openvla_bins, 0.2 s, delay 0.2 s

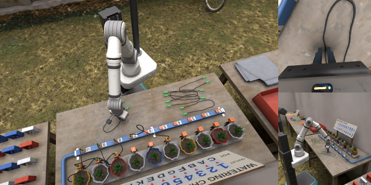R -121 178 1017, 5 52 86, -89 -36 27, 15. Base. Camera 969, -5 -52 -85

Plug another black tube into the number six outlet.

128 128 127 128 128 128 55 128 128 128
